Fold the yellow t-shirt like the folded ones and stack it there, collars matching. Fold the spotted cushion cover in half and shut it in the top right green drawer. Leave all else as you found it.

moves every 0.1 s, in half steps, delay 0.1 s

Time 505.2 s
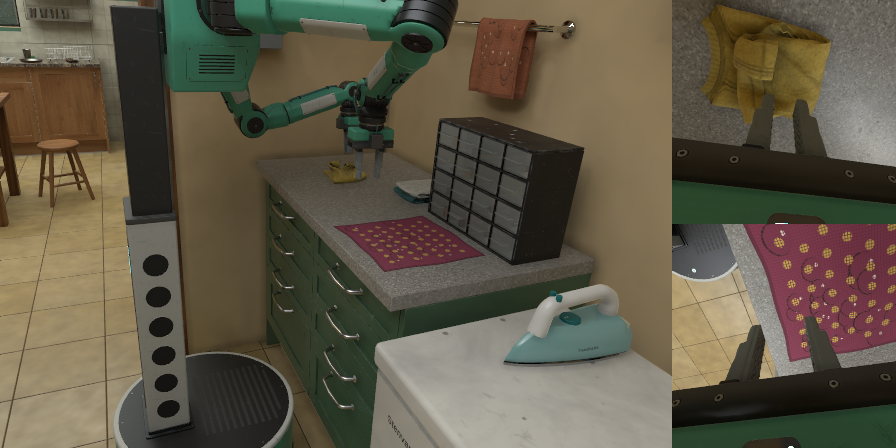C522 R525596576500600500594500534040e538497495 L516615715502600495535494407019e430584686

hold
hold
hold
hold
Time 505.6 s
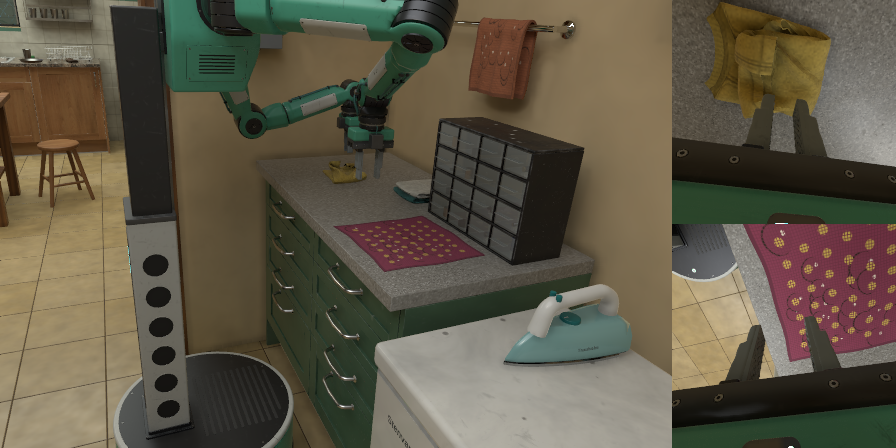C522 R525596576500600500594500534040e538497495 L515614713500600500535500406019e430584685

hold
L497500500502500501500
hold
hold
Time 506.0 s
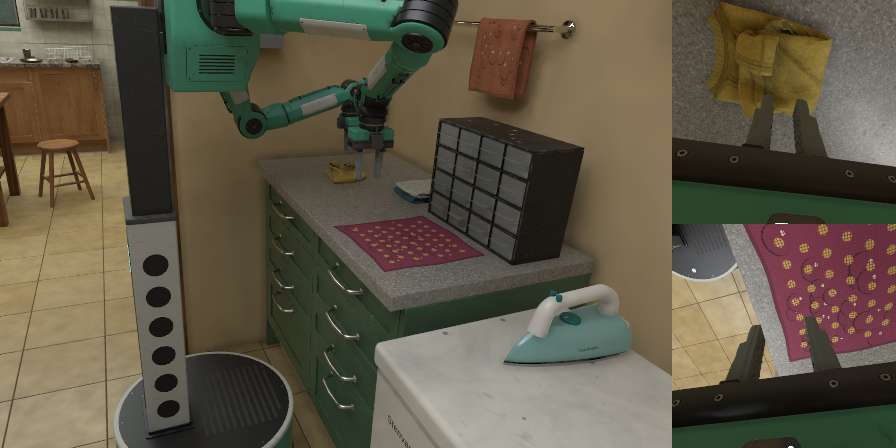C522 R525596576500600500594500534040e538497495 L515615713500600500535501406019e430584685

hold
L498522496503502502496
L500548493508502503491
L500558490508500503500
L501556491510500503497
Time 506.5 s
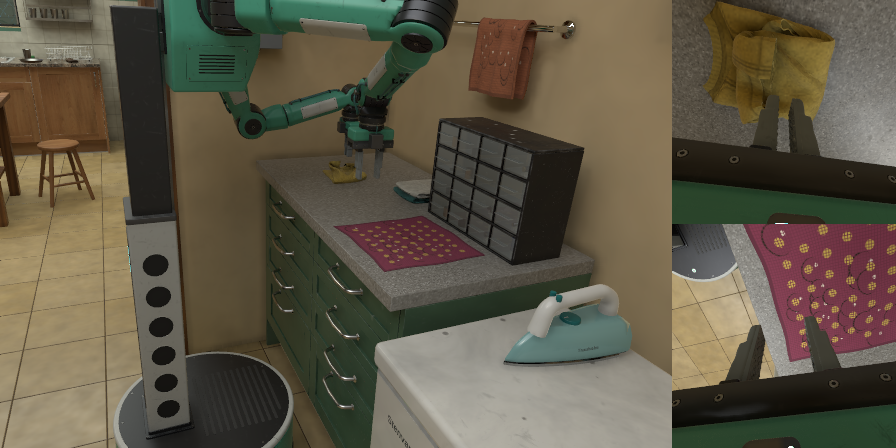C522 R525596576500600500594500534040e538497495 L516620713498600503534504406010e429585684

L501554491510500503500
L500550493509500501500
L499538494
L497522498
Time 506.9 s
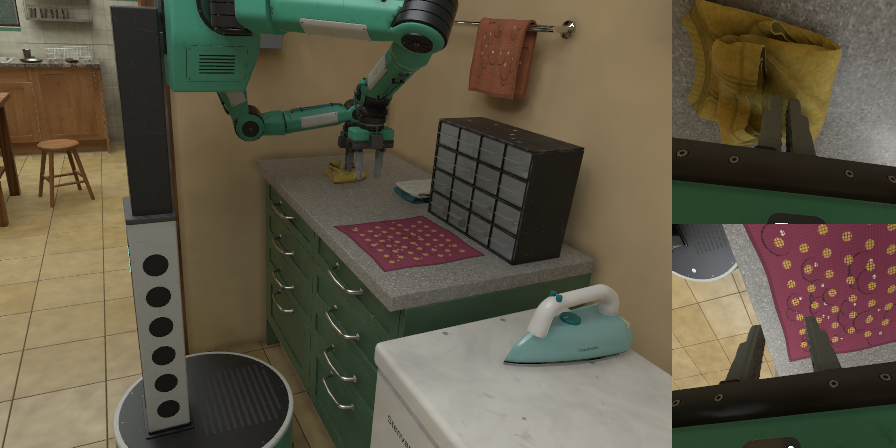C522 R525596576500600500594500534040e538497495 L516632711496599510534511407005e428586682

L497514500500500500500
L497514500
hold
hold
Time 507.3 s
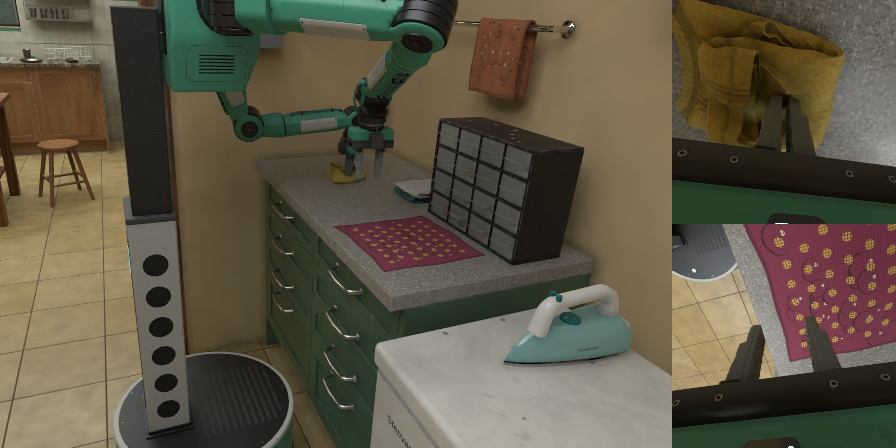C522 R525596576500600500594500534040e538497495 L516637711496599511534511407005e428586681

hold
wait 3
L497500500
L497502500
L497502500
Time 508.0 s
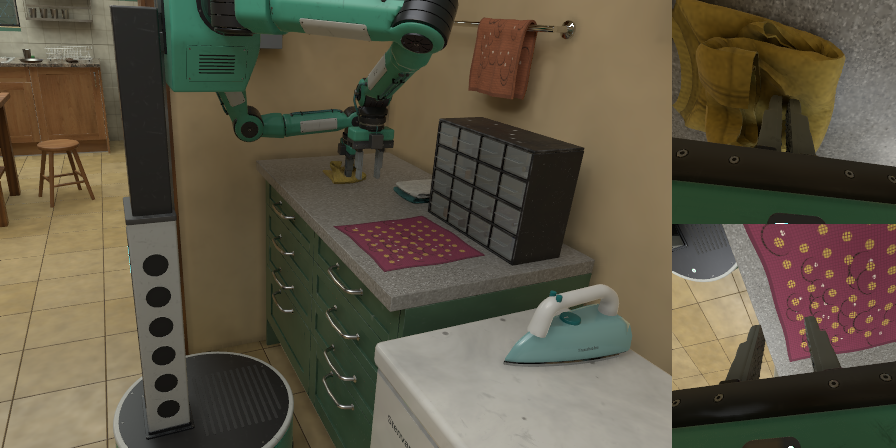C522 R525596576500600500594500534040e538497495 L516637711496599511534511407005e428586681

L497502500
L497502500
L497504500
hold
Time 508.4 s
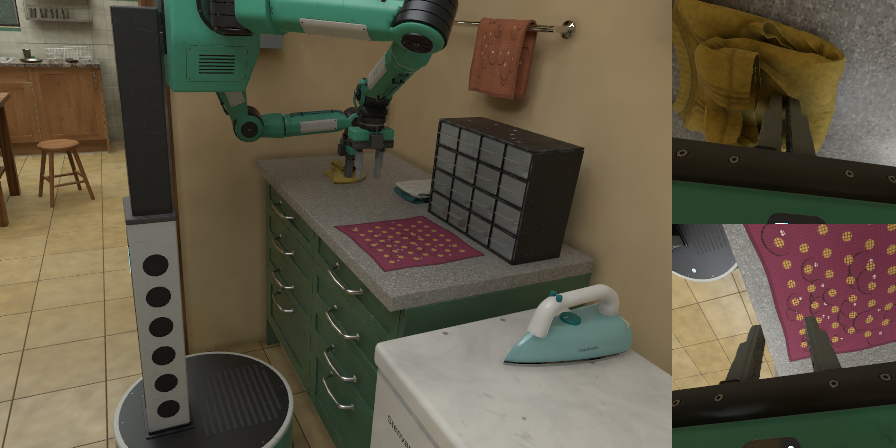C522 R525596576500600500594500534040e538497495 L516638711496599511534511407005e428586681

L498502499
hold
hold
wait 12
L496500505500500500509
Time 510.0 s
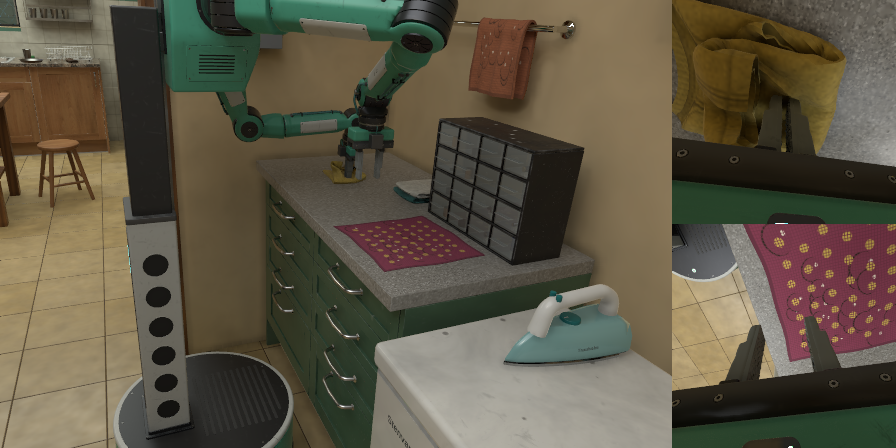C522 R525596576500600500594500534040e538497495 L516638710496599511534511407005e428586681

L496502509500500500518
L495500511
L493500510500500500509
L493500510
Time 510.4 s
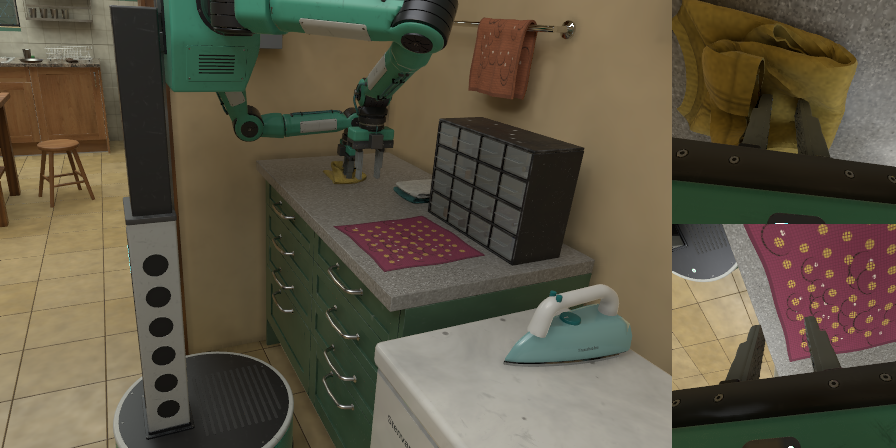C522 R525596576500600500594500534040e538497495 L516638712496599511534512407031e428586681

L493500510500500500508
L495500511
L495500511500500500509
L495500511
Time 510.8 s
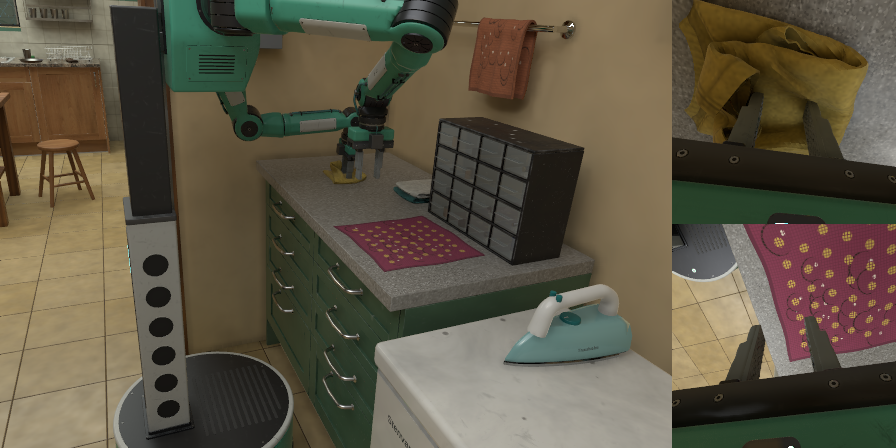C522 R525596576500600500594500534040e538497495 L515638714496599511534512407048e428586682

L493500510500500500509
L492500511
L493500510501500498508
L495500511
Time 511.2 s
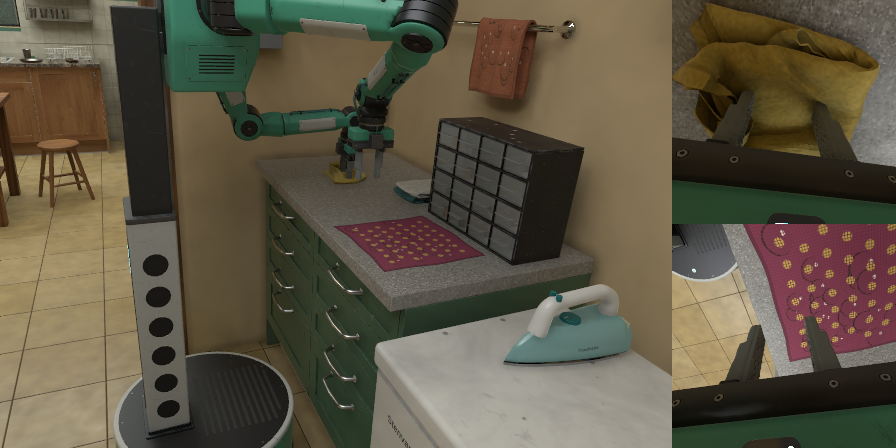C522 R525596576500600500594500534040e538497495 L514638716496599510534511407066e427585684

L495500511502500501509
L493500512
L493500510500500500509
L493500510
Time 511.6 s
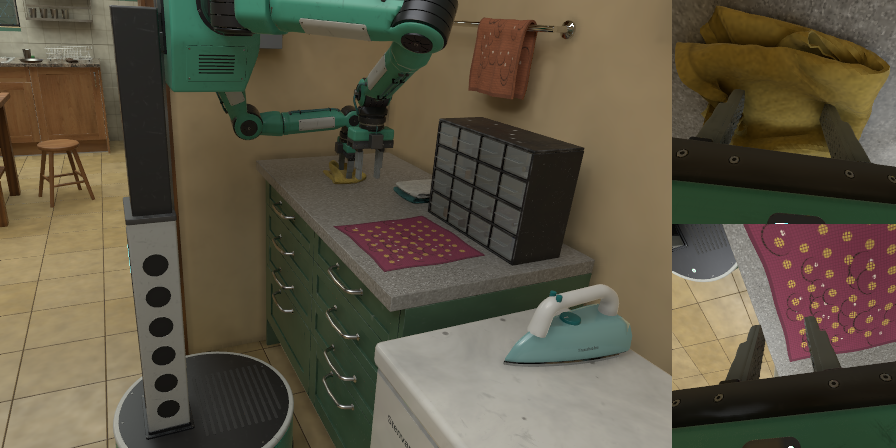C522 R525596576500600500594500534040e538497495 L513637719496599511534512407083e427585685

L494500508502500501508
L495498511
L495500511500500500509
L495500511
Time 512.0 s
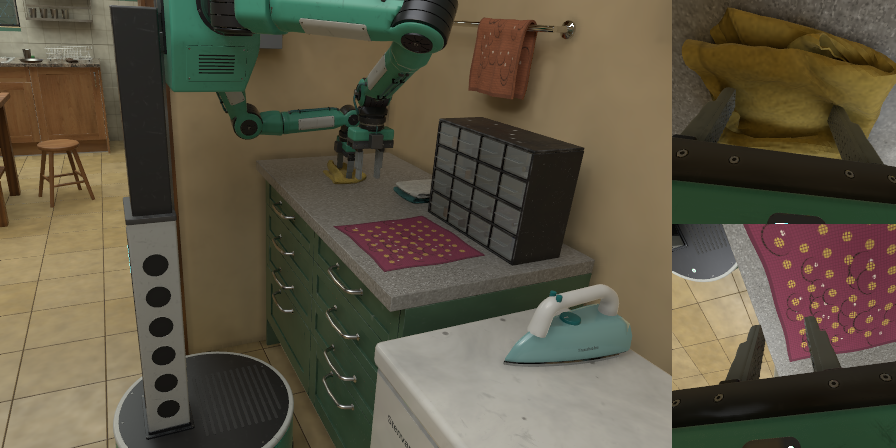C522 R525596576500600500594500534040e538497495 L513637720495599511534512407100e426585686

L493500510501500498509
L492498511503500500500
L493500510
L495500506
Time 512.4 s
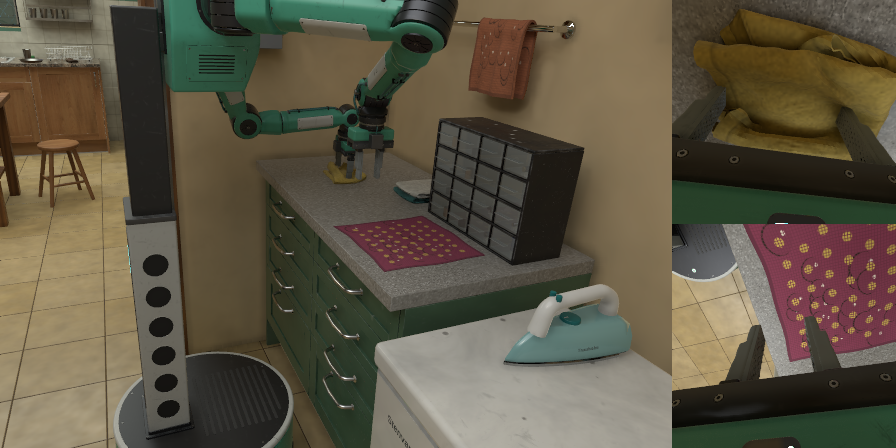C522 R525596576500600500594500534040e538497495 L512637722496599511534511407110e425585687

hold
hold
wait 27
L496476505498500499500
L495452506496500499500
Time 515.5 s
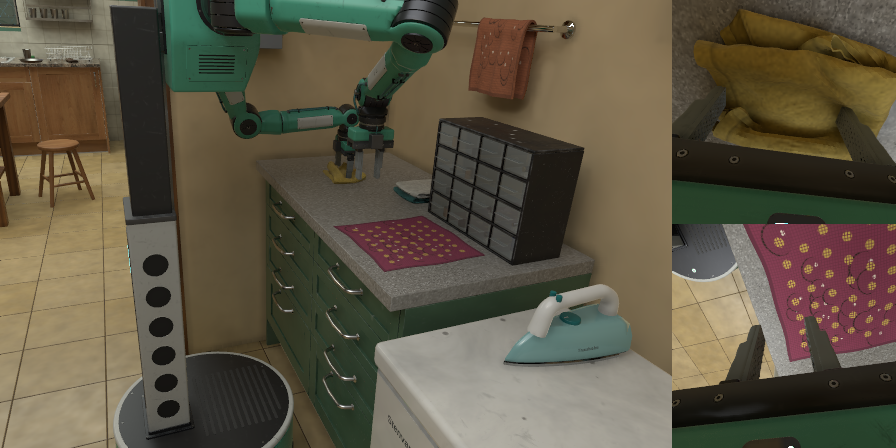C522 R525596576500600500594500534040e538497495 L512637723496599510534511407110e425585687

L495442506496500499500
L495446504494502498490
L495462506496514499500
L496478509497528500490
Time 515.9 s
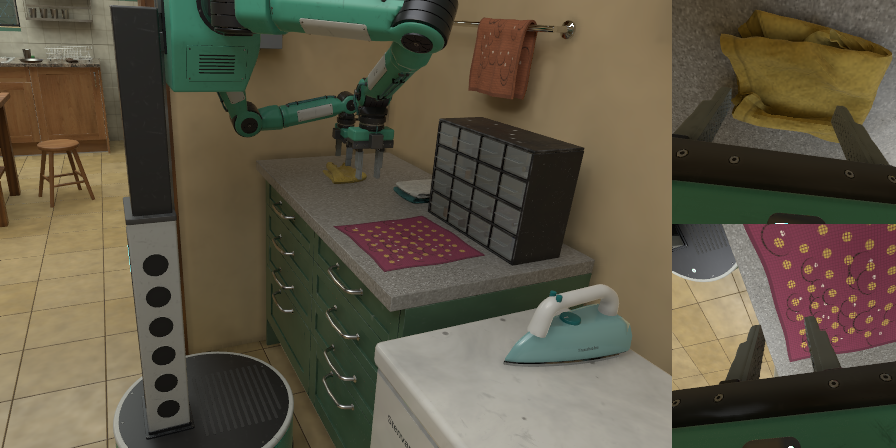C522 R525596576500600500594500534040e538497495 L511625724497600507532507406100e425584689

L496488512497536500500
L496490512496536499490
L495490511496536499500
L495488511497536500490
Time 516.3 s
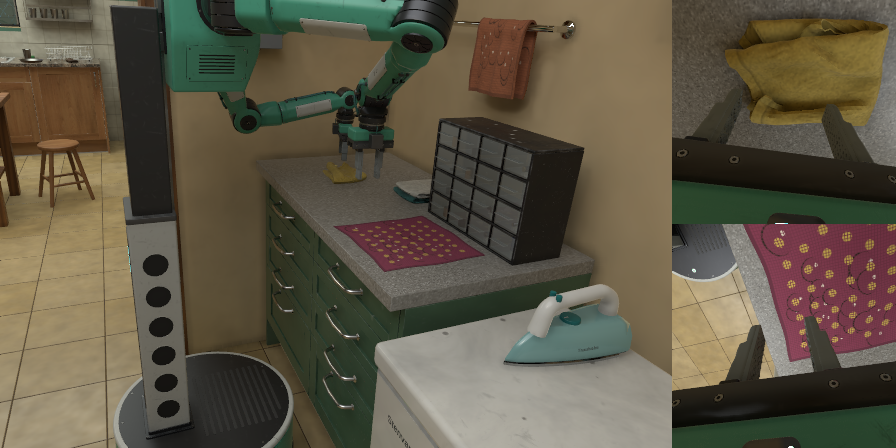C522 R525596576500600500594500534040e538497495 L511623727499600505507505400080e424582695

L493488512498536499500
L493488510497536500490
L493490510497536500500
L495488511496536499490
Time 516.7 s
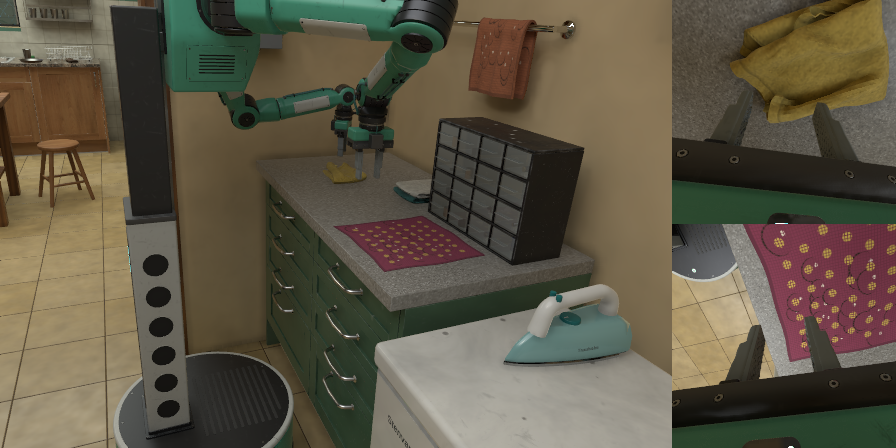C522 R525596576500600500594500534040e538497495 L510620729499600503479503402060e422580700

L495488511496534499500
L496488509497534500492
L498494506500536500500
L498498503500538500491
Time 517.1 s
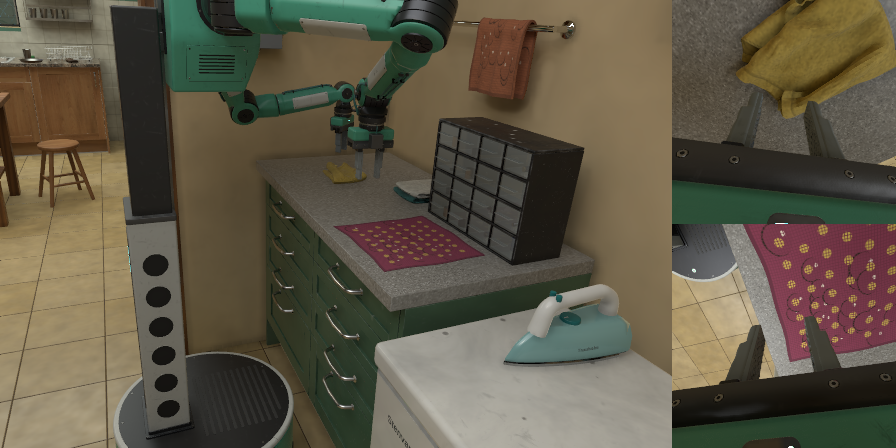C522 R525596576500600500594500534040e538497495 L509619731500600501454500411042e420577706

L498500503500540500500
L499500502500538500492
L498502503500538500500
L499502502498538499491
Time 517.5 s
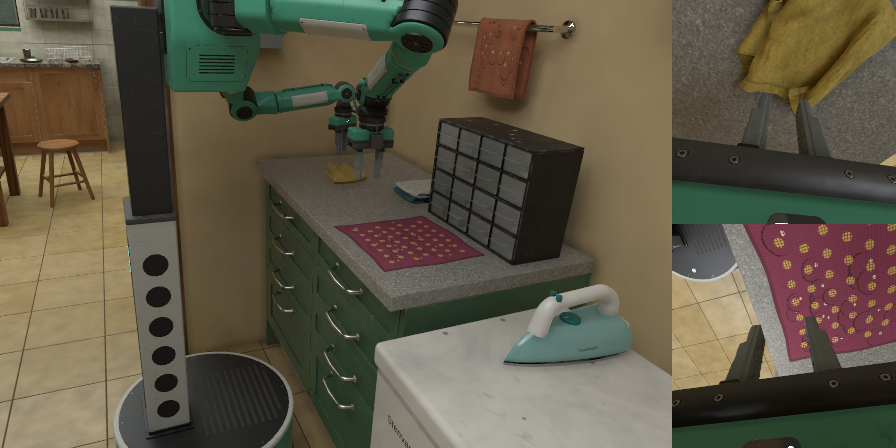C522 R525596576500600500594500534040e538497495 L509619732500600501430500428025e419574710

L499500502498538499500
L499498502500538500493
L499500502501538498500
L497500500501536498500
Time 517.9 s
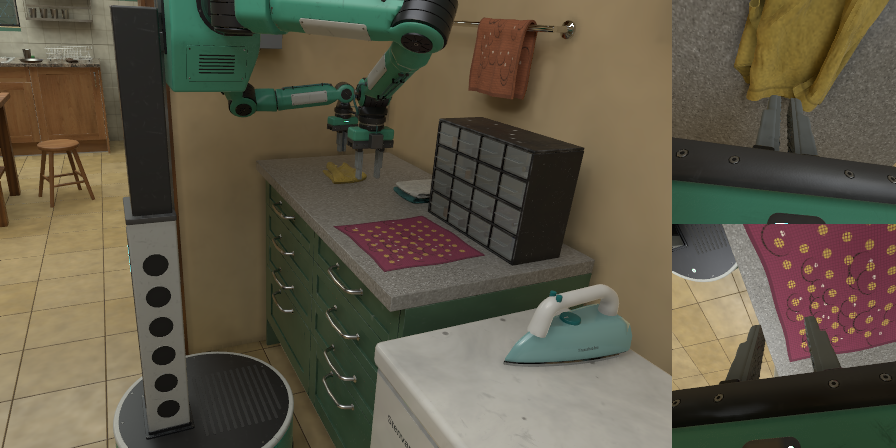C522 R525596576500600500594500534040e538497495 L509620733500600500413500451008e418572714

L497498500500522500500
L498498499500508500500
hold
hold
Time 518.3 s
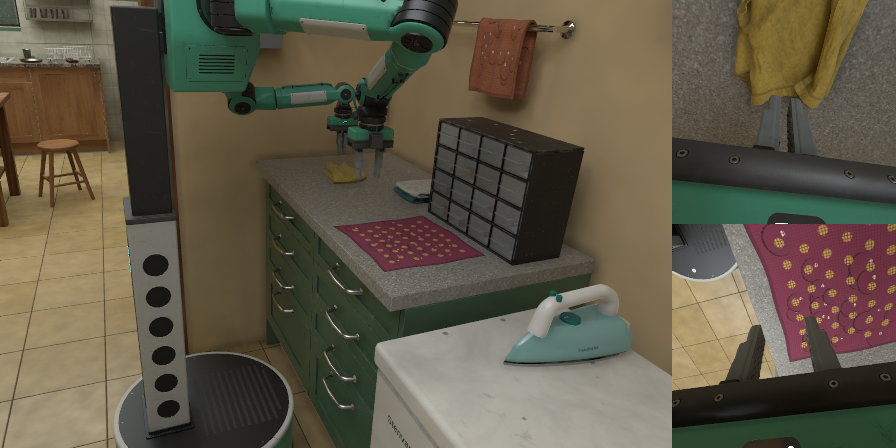C522 R525596576500600500594500534040e538497495 L509620733500600500407500464008e417570716

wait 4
L498496499
hold
L498498499
hold
L498508499499500502500
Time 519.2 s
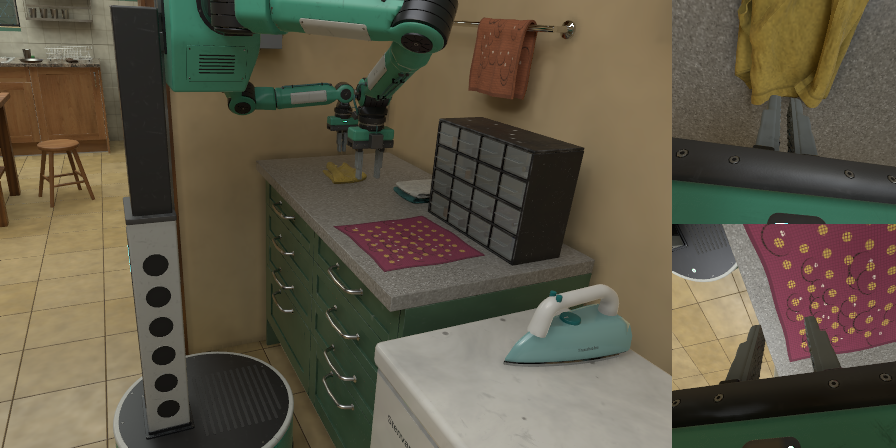C522 R525596576500600500594500534040e538497495 L509620733500600500407500464008e417570716

L501528498497500508500
L503540500496500509500
L504544501496500509500
L503544500496500509503
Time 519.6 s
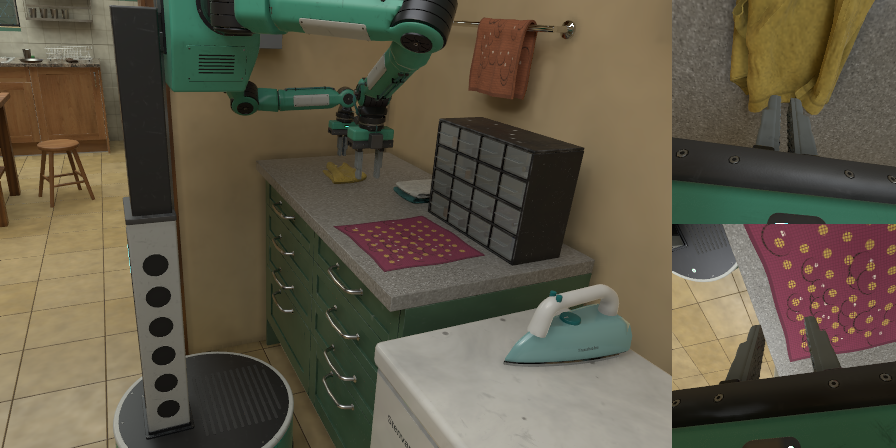C522 R525596576500600500594500534040e538497495 L510625733496600498407496464008e421570715

L503544500496500509503
L500536500497500508497
L498524499
L498514499
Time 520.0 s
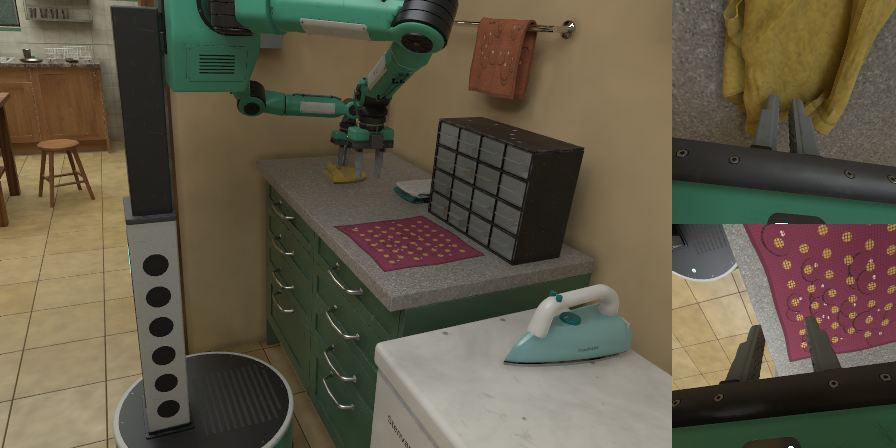C522 R525596576500600500594500534040e538497495 L511635733489599495408488464011e427570712

L498514499
L498510499
hold
hold
